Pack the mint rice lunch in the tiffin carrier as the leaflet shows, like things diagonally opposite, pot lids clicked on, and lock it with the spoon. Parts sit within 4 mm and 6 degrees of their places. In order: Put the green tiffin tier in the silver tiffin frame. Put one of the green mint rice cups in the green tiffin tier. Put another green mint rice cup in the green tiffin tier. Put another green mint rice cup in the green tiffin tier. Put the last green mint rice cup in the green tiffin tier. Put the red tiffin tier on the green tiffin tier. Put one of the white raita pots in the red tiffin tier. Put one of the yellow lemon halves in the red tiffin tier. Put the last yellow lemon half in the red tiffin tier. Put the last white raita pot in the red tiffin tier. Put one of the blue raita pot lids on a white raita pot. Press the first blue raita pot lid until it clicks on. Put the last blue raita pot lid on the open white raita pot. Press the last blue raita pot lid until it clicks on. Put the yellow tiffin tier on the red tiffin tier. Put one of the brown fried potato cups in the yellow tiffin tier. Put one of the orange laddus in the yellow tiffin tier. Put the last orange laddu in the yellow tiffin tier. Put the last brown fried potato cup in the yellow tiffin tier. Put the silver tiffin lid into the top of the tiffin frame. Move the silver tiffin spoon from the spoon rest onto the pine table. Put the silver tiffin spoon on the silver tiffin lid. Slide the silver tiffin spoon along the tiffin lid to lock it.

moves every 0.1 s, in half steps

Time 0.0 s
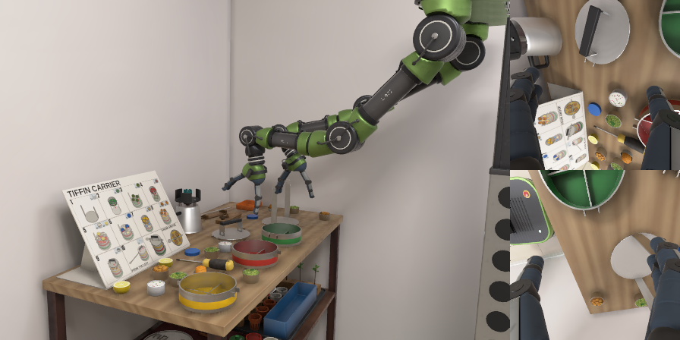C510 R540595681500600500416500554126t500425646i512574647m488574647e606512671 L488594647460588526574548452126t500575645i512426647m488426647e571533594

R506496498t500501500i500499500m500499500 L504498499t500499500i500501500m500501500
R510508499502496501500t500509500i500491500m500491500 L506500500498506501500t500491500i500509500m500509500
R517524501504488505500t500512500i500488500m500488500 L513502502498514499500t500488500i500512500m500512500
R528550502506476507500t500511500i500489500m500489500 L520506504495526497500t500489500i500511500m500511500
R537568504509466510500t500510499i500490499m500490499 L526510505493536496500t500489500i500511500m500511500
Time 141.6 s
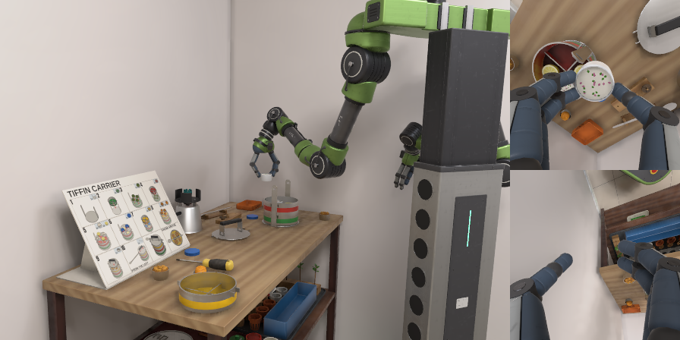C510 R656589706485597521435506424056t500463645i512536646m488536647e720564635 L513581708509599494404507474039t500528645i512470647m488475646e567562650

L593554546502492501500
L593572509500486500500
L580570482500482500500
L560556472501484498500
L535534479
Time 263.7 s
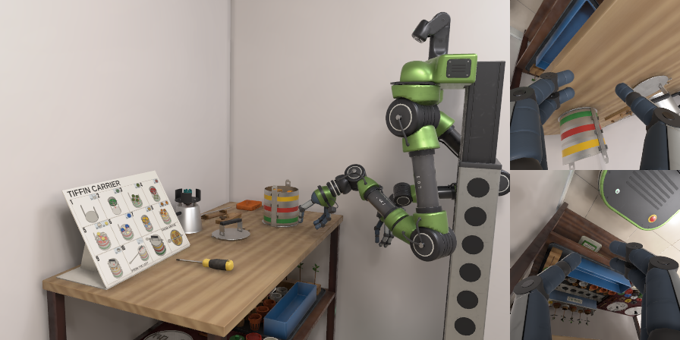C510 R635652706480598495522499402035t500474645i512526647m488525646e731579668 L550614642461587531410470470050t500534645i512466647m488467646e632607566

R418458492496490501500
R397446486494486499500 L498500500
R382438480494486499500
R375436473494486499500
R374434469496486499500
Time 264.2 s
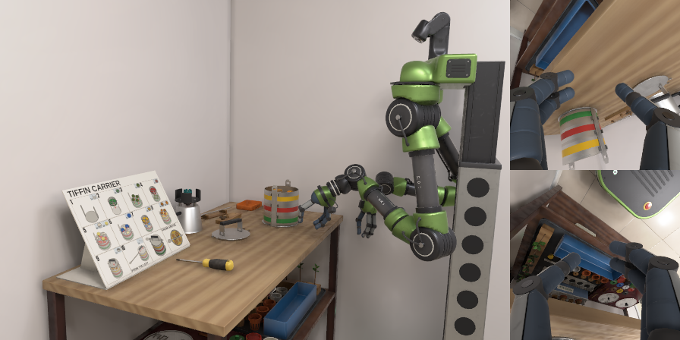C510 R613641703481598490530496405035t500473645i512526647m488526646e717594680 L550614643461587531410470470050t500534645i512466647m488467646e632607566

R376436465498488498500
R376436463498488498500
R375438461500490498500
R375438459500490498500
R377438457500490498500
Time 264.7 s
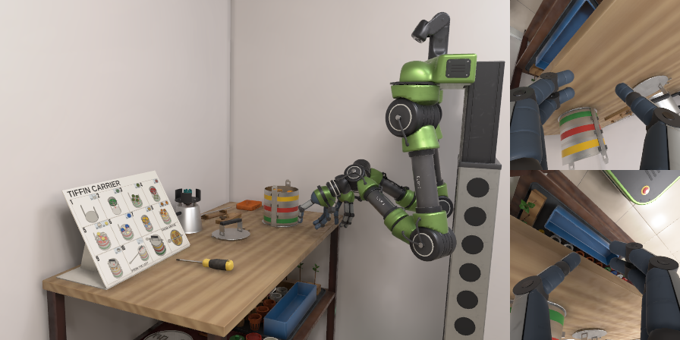C510 R587628696483598488537495407035t500473645i512526647m488526646e685608688 L550614643461587531410470470050t500534645i512466647m488467646e632607566

R376440455500490498500
R376442455502490500500
R376444453502490500500
R376448453504490499500
R374450453504490499500
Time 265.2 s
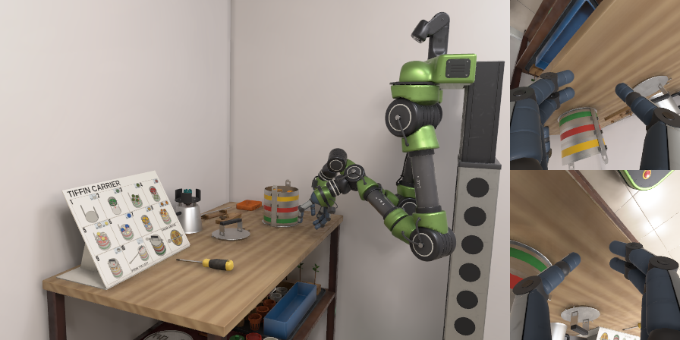C510 R562617687485598488544496410035t500473645i512526647m488526646e652610687 L550614642461587531410470470050t500534645i512466647m488467646e632607566

R374452451504490499500
R372456454502490502500
R372460454502490502500
R370464456502490502500
R369468458504488501500
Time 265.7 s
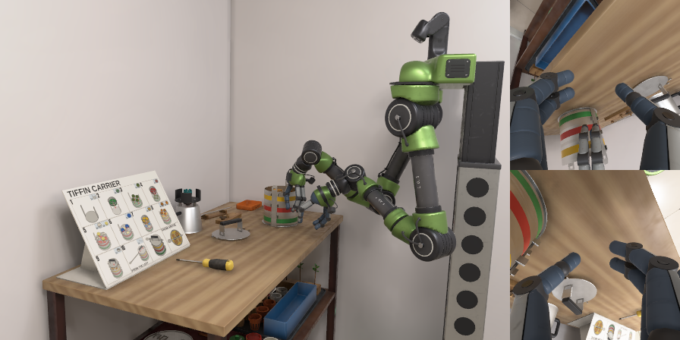C510 R535609678487599489550497414035t500473645i512526647m488525646e624602681 L550614642461587531410470470050t500534645i512466647m488467646e632607566

R367476460502488502500
R365482463503488504500
R362490469501488504500
R361498473501486504500
R362508479499484504500
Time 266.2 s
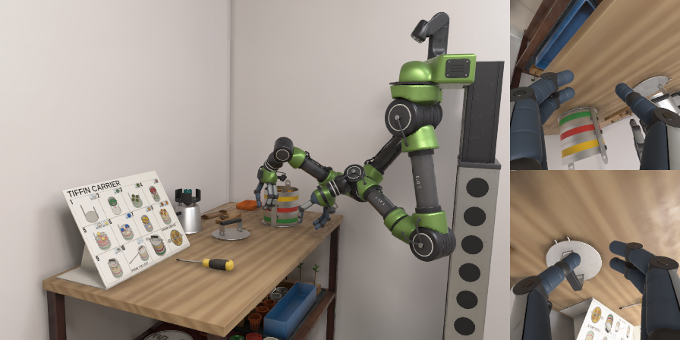C510 R506606671487599490558499419035t500473645i512526647m488526646e603588677 L550614642461587531410470470050t500534645i512466647m488467646e632607566

R363514485499484506500
R372520492497484507500
R382522497497486507500
R409522499497488507500
R434516501497490507500
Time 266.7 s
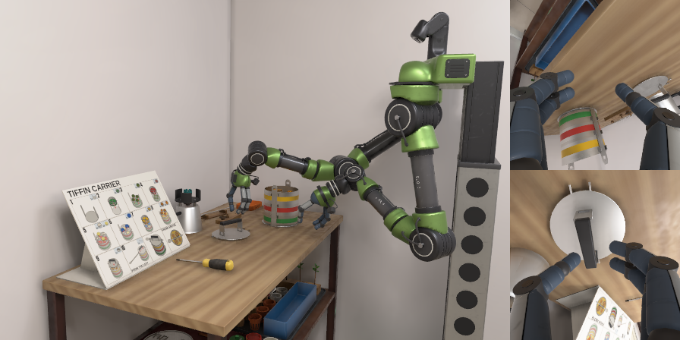C510 R482610669486598487566499425035t500473645i512526647m488526646e587570676 L550614642461587531410470470050t500534645i512466647m488467646e632607566

R464510503
hold
R498502502
hold
hold
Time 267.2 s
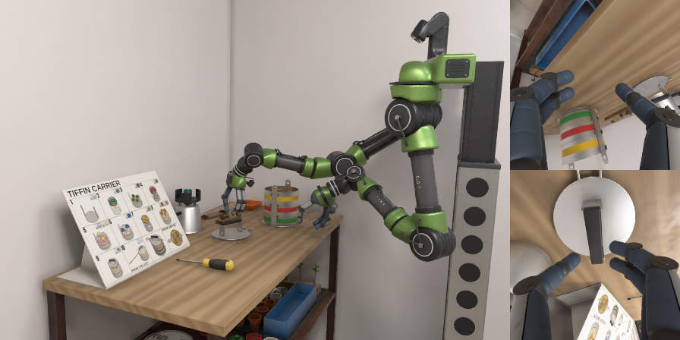C510 R478611670485598486568500426035t500473645i512526647m488526646e584566677 L550614642461587531410470470050t500534645i512466647m488467646e632607566

hold
hold
hold
R505498503
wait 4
R504512499
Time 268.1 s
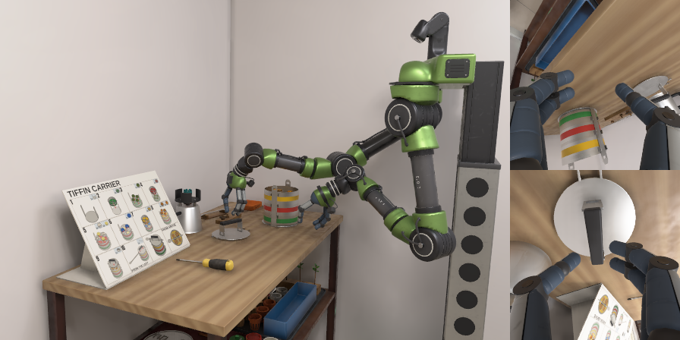C510 R478611670485598486568500426035t500473645i512526647m488526646e584567677 L550614642461587531410470470050t500534645i512466647m488467646e632607566

R504526497
R504538497
R502538500
R502536500
R502532502
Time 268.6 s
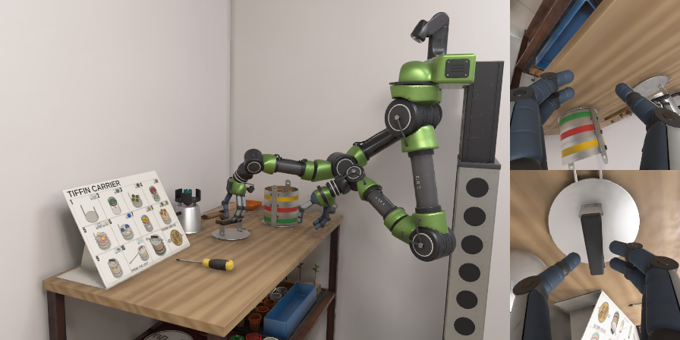C510 R478618670485598486568500426035t500473645i512526647m488526646e585567677 L550614642461587531410470470050t500534645i512466647m488467646e632607566

R504522501
hold
hold
Rt500504500i500495500m500496500
R502498500t500505500
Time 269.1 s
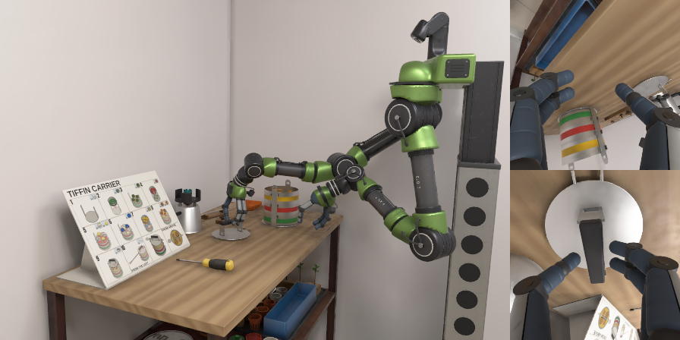C510 R478621670485598486568500426034t500474645i512525647m488525646e585568677 L550614642461587531410470470050t500534645i512466647m488467646e632607566

Rt500505500i500495500m500496500
Rt500505500i500495500m500496500
Rt500505500i500495500m500496500
Rt500505500i500495500m500496500
Rt500502500i500495500m500496500
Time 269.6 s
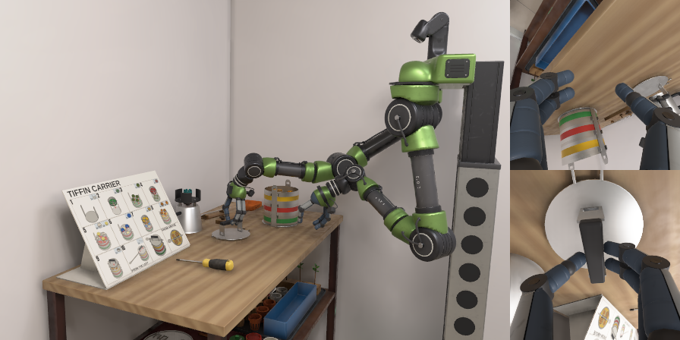C510 R478621670485598486568500426020t500481646i512518647m488519646e585568677 L550614642461587531410470470050t500534645i512466647m488467646e632607566

Rt500499500i500499500m500496501
Rt500505498i500496498m500498499
Rt500514495i500490496m500493497
Rt500521491i500485494m500487494
Rt500522490i500483493m500485494
hold
Rt500520491
hold
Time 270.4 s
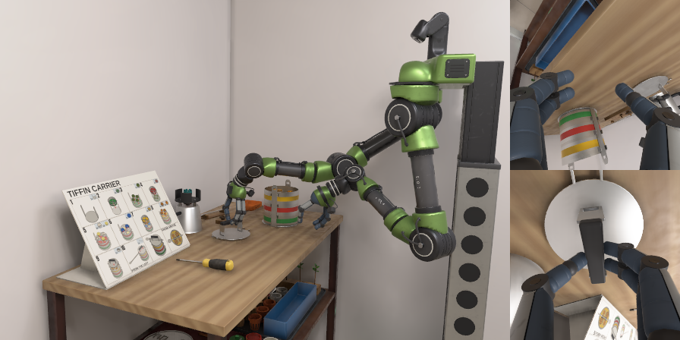C510 R478621670485598486568500426016t500483645i512517647m488517646e585568677 L550614642461587531410470470050t500534645i512466647m488467646e632607566

hold
R502476502
R505452503
R507416509
R515392518500498500500
R523376531500494500500
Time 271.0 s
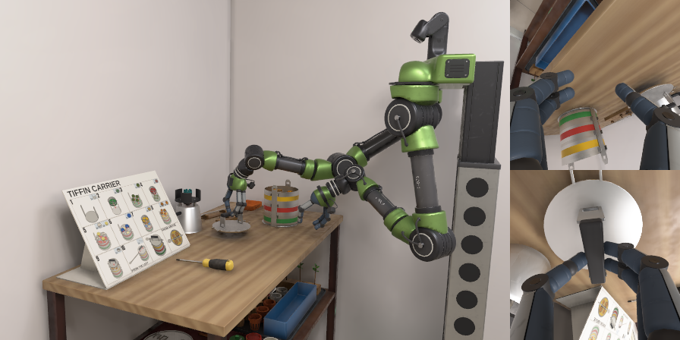C510 R479611671484598486568500426016t500483645i512517647m488517646e585568677 L550614642461587531410470470050t500534645i512466647m488467646e632607566

R532370542500490500500
R542372553500488498500
R551376561500486498500
R560384568500484498500
R567394575500482498500
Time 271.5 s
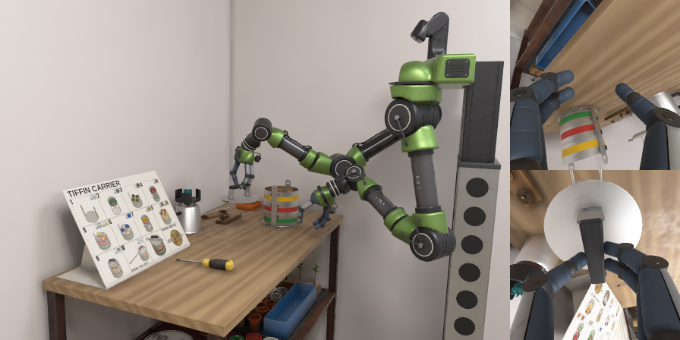C510 R487586681486598485573500432016t500484645i512517647m488517646e585569682 L550614642461587531410470470050t500534645i512466647m488467646e632607566

R578406580500482498500
R585420587500480498500
R594438592500480500500
R601456597500478500500
R607478598500478500500
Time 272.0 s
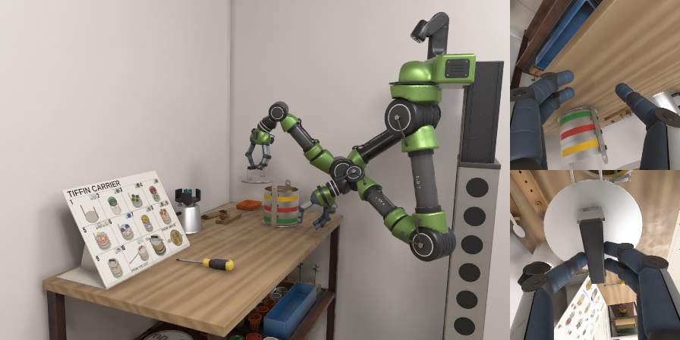C510 R504570698488598483582500443016t500484645i512517647m488517646e589574693 L550614642461587531410470470050t500534645i512466647m488467646e632607566

R609494598500478498500
R608510594500480498500
R604520588500482498500
R587524572500486500500
R566520555500488500500
